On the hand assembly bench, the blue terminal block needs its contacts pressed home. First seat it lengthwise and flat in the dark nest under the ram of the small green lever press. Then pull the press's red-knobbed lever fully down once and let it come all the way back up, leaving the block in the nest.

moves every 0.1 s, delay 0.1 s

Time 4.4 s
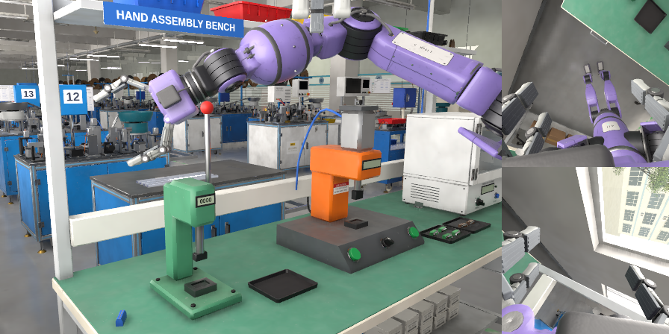C509 R436517459413548492452413507128e563465501 L527474415500600500512500599128e566440345

hold
R499504500e498506503 L499503500e494507500
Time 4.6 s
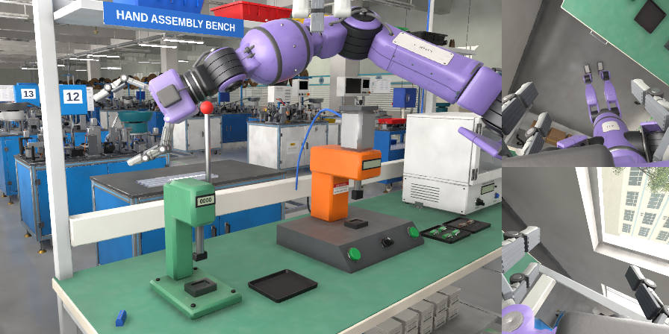C509 R436517459412548492452413507128e563465501 L528473415500600500512500599128e566440345

R499512500500500499500e496521511 L498509500500500499500e483522499
R499520501e493535517 L497517500e474536499
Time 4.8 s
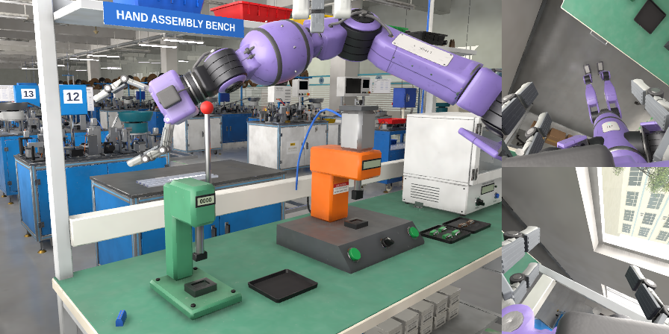C509 R436519459413548492451413507128e562469503 L527475415501600500512500599128e562444345

R498524501e493543519 L497522501e472543500
R498525501e493546518 L498525501e474545500
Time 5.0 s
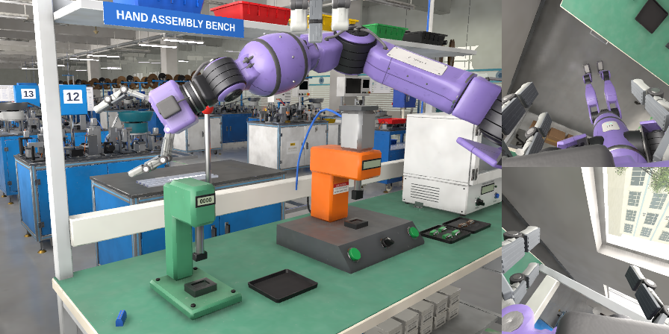C509 R436525459413549492450413507128e560478507 L526480415501600500512500599128e556454344

R500526500e493546516 L500526500e481539500
R501522500e494542513 L501523500e490529500
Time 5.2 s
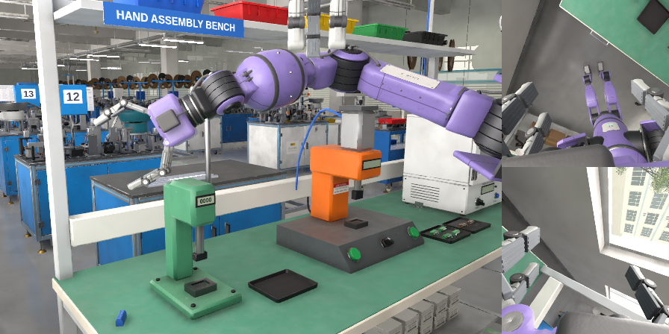C509 R436531459413549492450413507128e559489510 L526487415501600500512500599128e552463344

R501520499e495539511 L502521500e495523500
R500519500e495536509 L502520500e496521500
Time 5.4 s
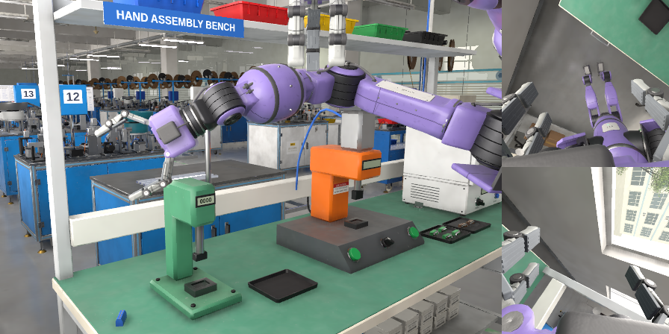C509 R436536459413549492451413507128e558497513 L526491415501600500512500599128e551468344

R500518500e496534507 L501519500e497520500
R500520500e496535507 L500520500e497520499
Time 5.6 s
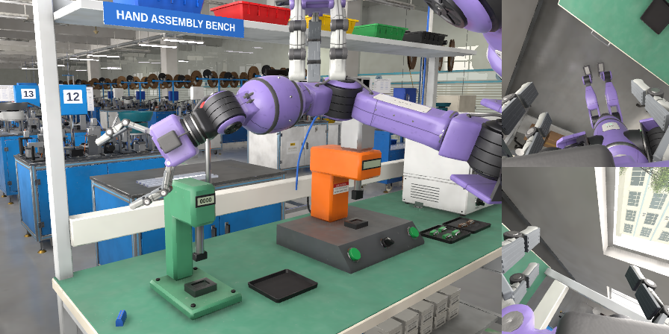C509 R436540459413549492451413507128e557505515 L527496415501600500512500599128e550473344

R500518499e496533505 L500518500e497519500
R499517500e496532505 L501518500e497519499
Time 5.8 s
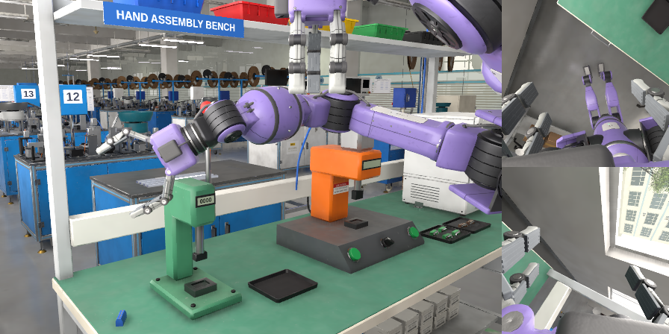C509 R436545459413549492451413507128e556512516 L527500415501600500512500599128e549477344

R500516500e496531505 L501518500e497519499
R500518500e496533505 L500518500e497519499
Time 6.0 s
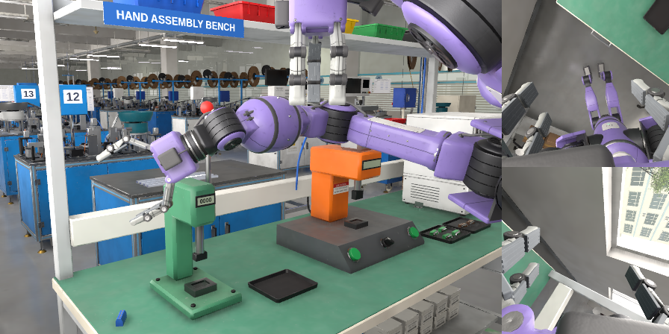C509 R436548459413549492451413507128e555519517 L527504415501600500512500599128e548481343

R500517500e496535504 L500517500e498518499
R500516500e496535504 L501516500e498518500
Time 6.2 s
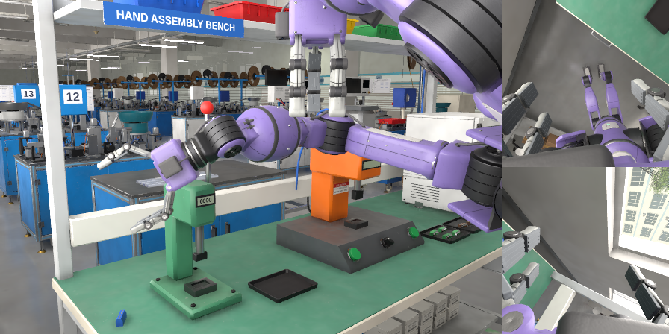C509 R436552459413549492451413507128e554527518 L527508415501600500512500599128e548485343

R500510500500500501500e496533503 L501512500500500501500e498516501
R500504500e497526502 L502505500e499509501
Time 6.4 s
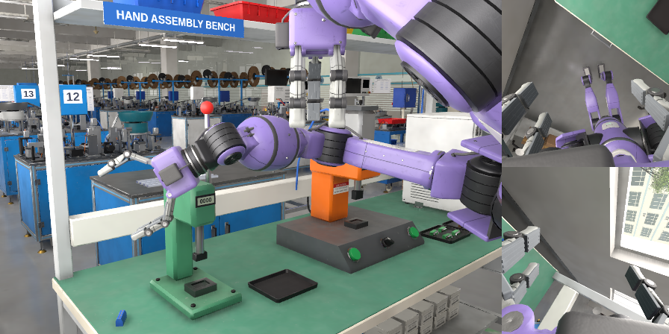C509 R436555459413548492451413507128e553534519 L527511415500600500512500599128e547489343

Re498513500 Le500502500
hold
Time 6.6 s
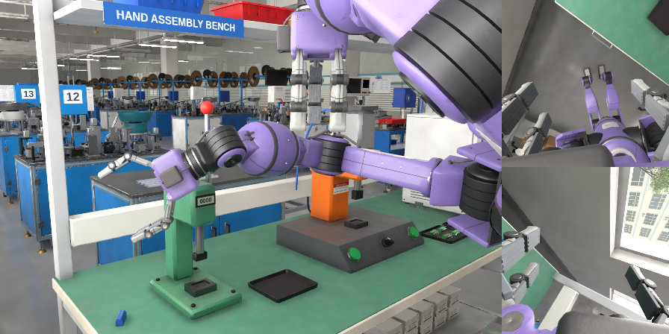C509 R436554459413548492451413507128e553537519 L528511415500600500512500599128e548489343

R500501500
R500502500
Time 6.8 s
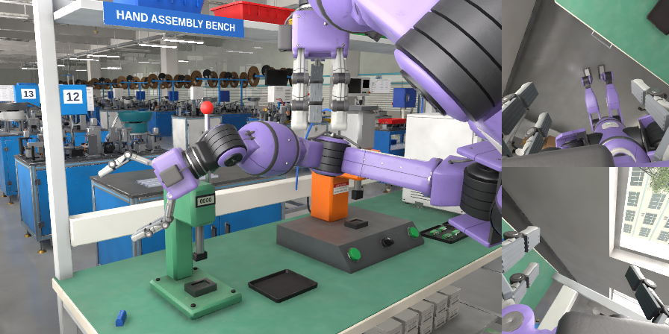C509 R436554459413548492452413507128e553537519 L528511415500600500512500599128e548489343

R500502500500500500460
R499514499501502495460
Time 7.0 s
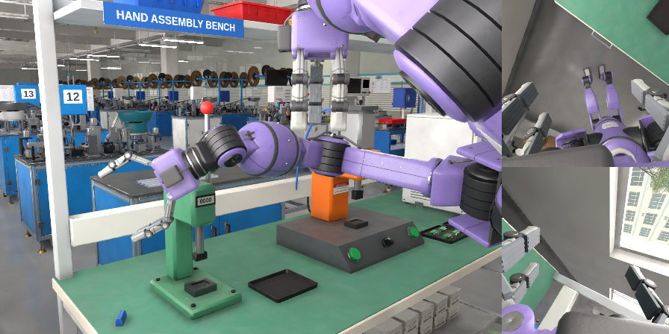C509 R436555459413548492452413507128e553538519 L527511415500600500512500599128e548489343

R498532498502503487460
R496543497502504482500
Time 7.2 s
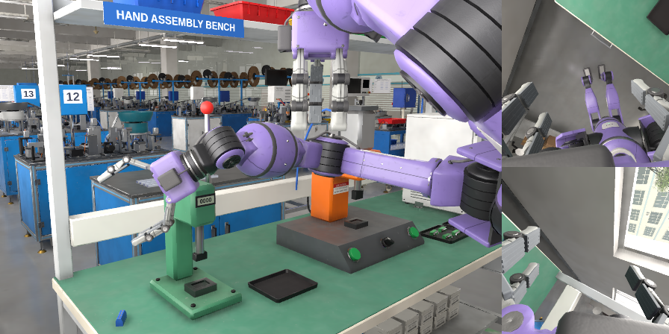C509 R436561459417556495444418507128e551538516 L528511415500600500512500599128e548489343

R496546498502505482500 L499501499
R497546501503505482460
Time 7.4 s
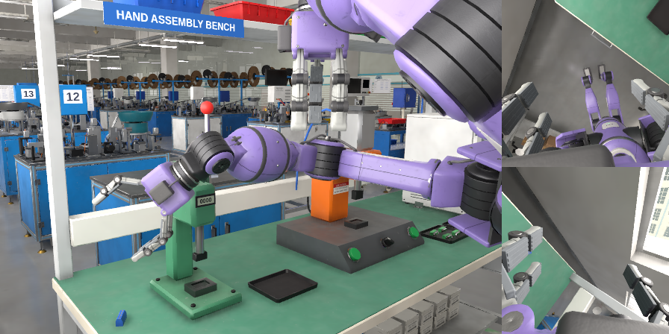C509 R435571458426567498433426509108e547540510 L527511415500600500512500599128e548489343

R498546506503504482460 L500500500
R498547511503504482460
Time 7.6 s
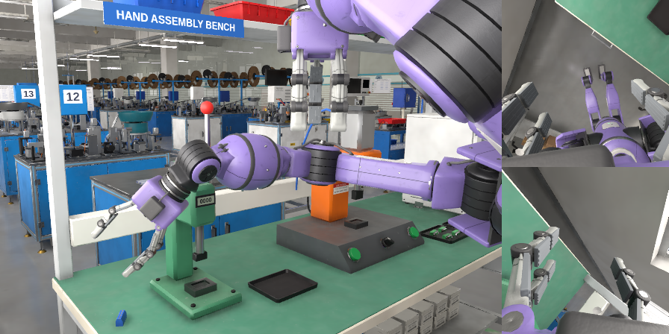C509 R434581460436577502424436509069e544542505 L527511415500600500512500599128e548489343

R498550516503504482472
R499548519502504483500e488511472
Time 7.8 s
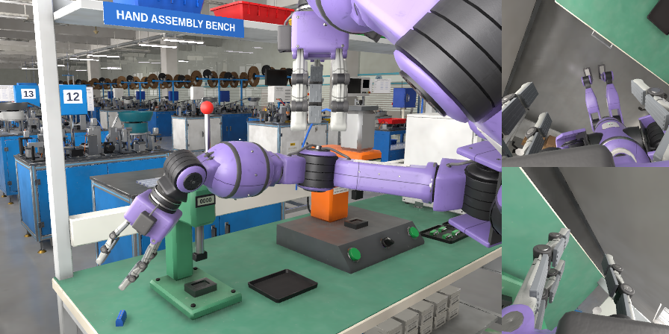C509 R434592463447585505416447511042e541545498 L527511415500600500512500599128e547489343

R499544521502504485500
R499534520502503488500
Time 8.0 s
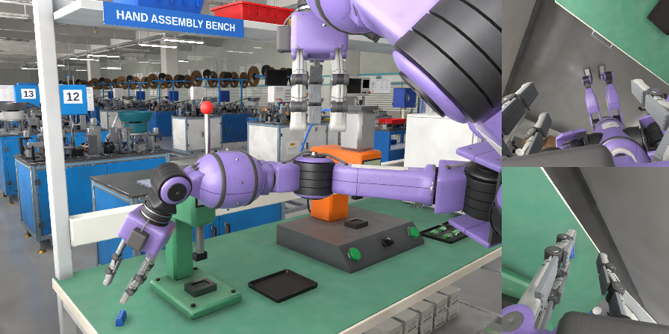C509 R434602468458591508410458513040e539548492 L527511415500600500512500599128e547490343

R500527516502503491500
R500516510502502495500
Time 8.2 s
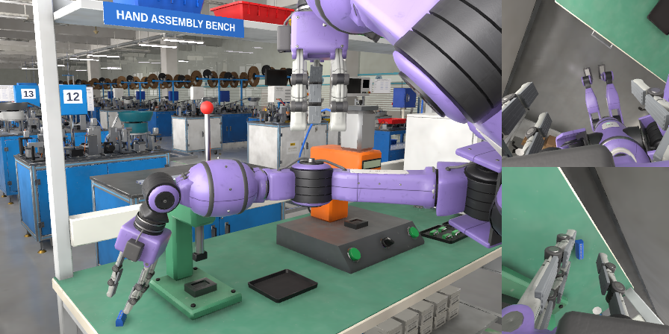C509 R434608471465593509408464514040e537550486 L527511415500600500512500599128e547490343

hold
R500500501
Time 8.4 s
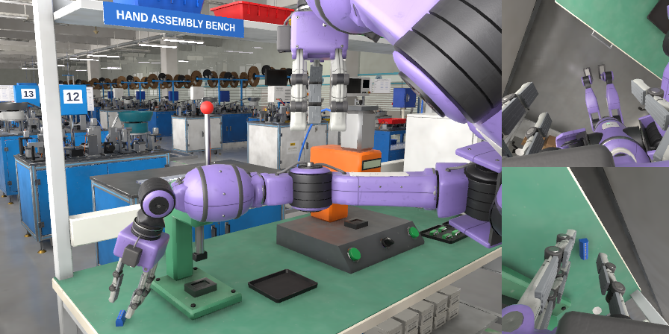C509 R434610472467594510407466514040e536551484 L527511415500600500512500599128e547490343

hold
R499500501500500500487
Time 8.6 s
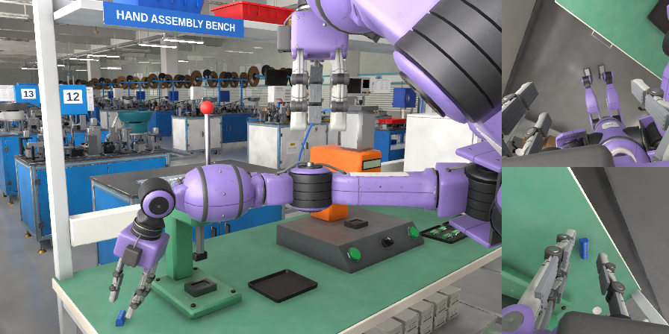C509 R434610472467594510407466514040e536551484 L527511415500600500512500599128e547490343

R496506505500499500500
R492512511499497500500
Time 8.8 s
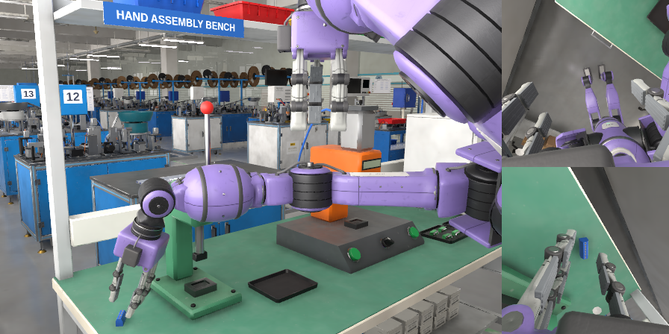C509 R433611473467594510407466514040e536551483 L527511415500600500512500599128e547490343

R493517512499496501500
R495517508
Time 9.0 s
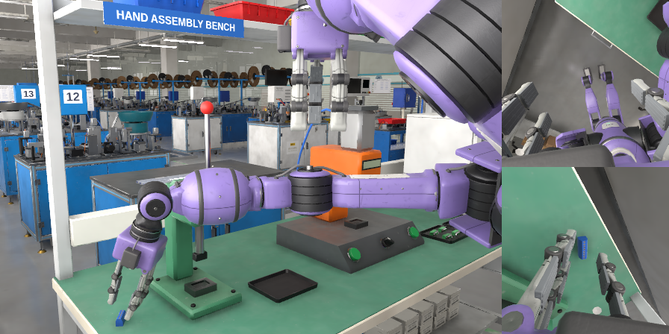C509 R431614476467594508407466511034e536553481 L527511415500600500512500599128e547490343

R497515504
R499511500501500500494
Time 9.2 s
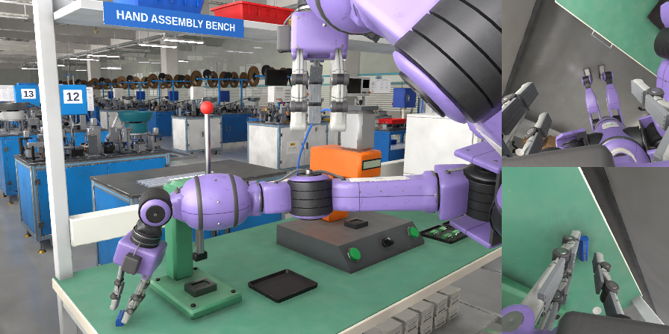C509 R431618477466594508407465511027e536555479 L527511415500600500512500599128e547490343

R499507500
R499504500500500500479
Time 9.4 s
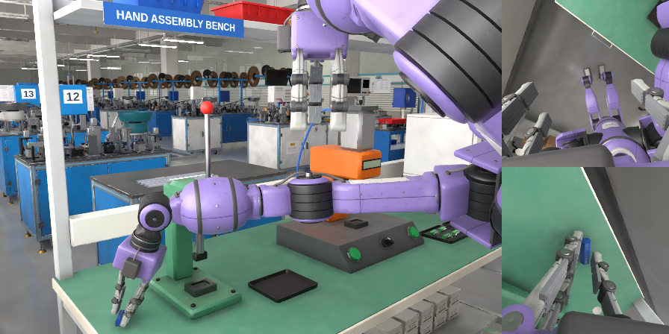C509 R431620477466594508407466510021e535556477 L527511415500600500512500599128e547490343

R498501501
R499502500
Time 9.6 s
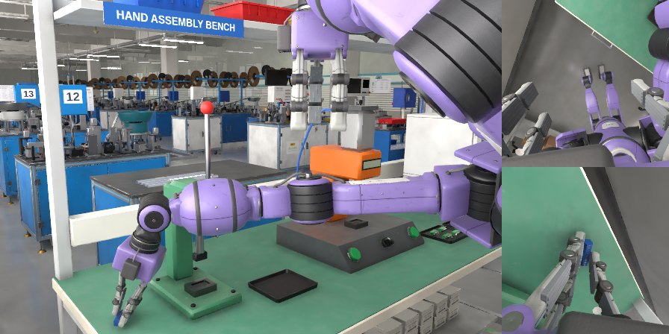C509 R430619477466594508407465511012e535556476 L528511415500600500512500599128e547490343

hold
R499504500
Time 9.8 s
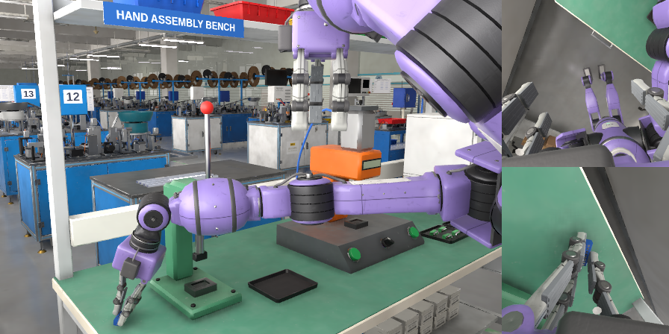C509 R430619477466594508407465511010e535555475 L528511415500600500512500599128e547490343

hold
hold
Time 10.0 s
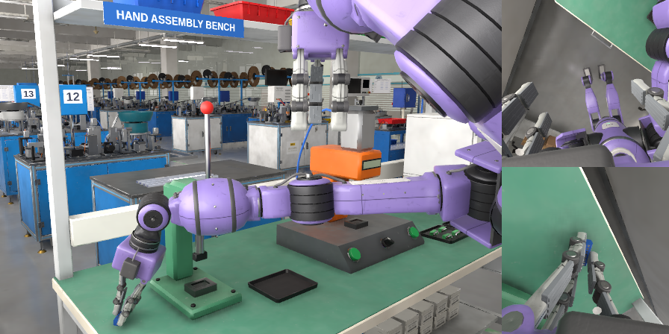C509 R430619477466594508407465511010e535555475 L528511415500600500512500599128e547490343

R499504500500500500512
hold
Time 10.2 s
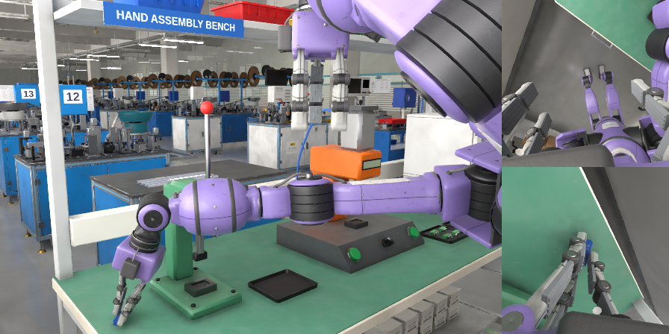C509 R430619477466594508407465511010e535555474 L528511415500600500512500599128e547490343

hold
hold
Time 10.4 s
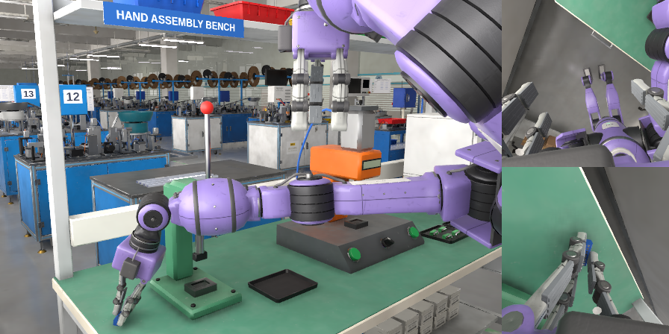C509 R430619477466594508407465510014e535556474 L528511415500600500512500599128e547490343

hold
hold
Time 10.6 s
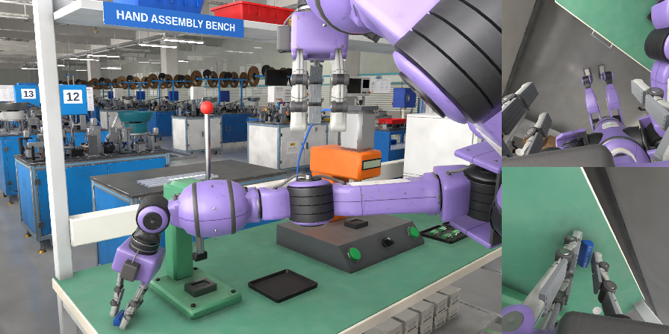C509 R430621477466594508407466511023e535556474 L527511415500600500512500599128e547490343

hold
R500500500
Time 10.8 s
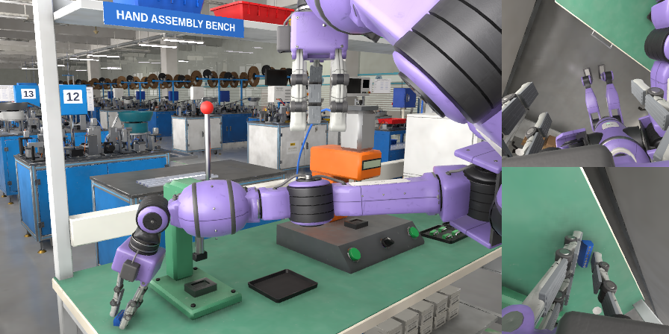C509 R430620477466594508407465511023e535556474 L528511415500600500512500599128e547490343

R500502500
hold
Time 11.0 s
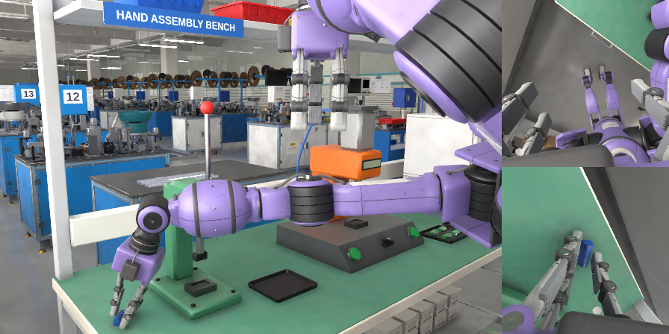C509 R430621477466594508407465511023e535556474 L527511415500600500512500599128e547490343

hold
R499501499
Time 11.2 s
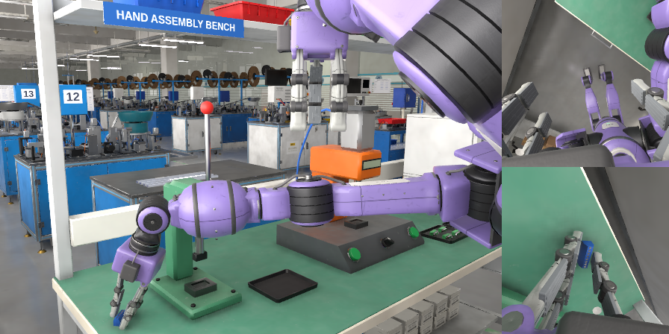C509 R430621477466594508407465511023e535556475 L527511415500600500512500599128e547490343

R499502499500500500478
hold
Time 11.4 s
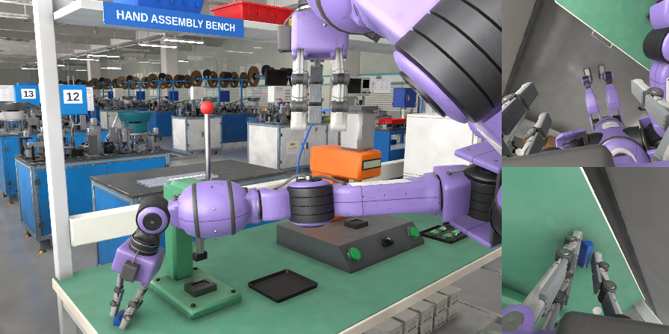C509 R430621477466594508407465511022e535556472 L528511415500600500512500599128e547490343

hold
hold
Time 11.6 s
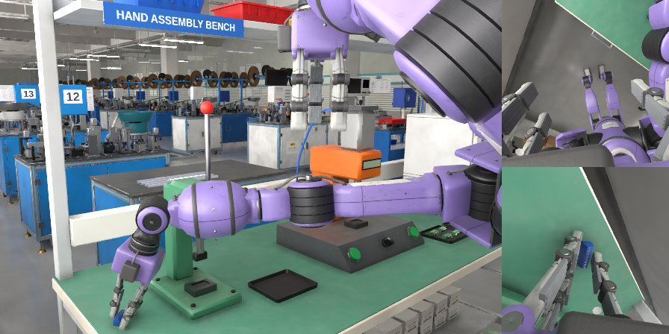C509 R430621477466594508407465511017e535556472 L528511415500600500512500599128e547490343

hold
hold
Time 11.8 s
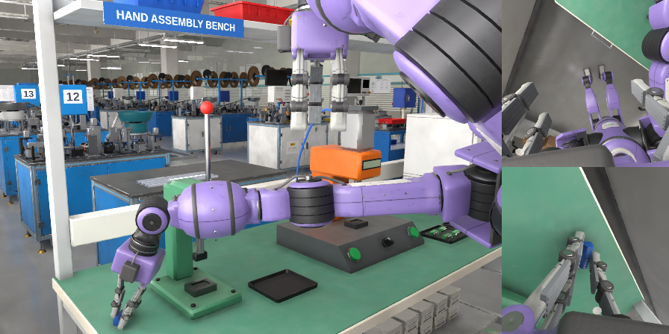C509 R430621477466594508407465511016e535556472 L527511415500600500512500599128e547490343

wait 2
R503493495501503501500
R508486491501506502500
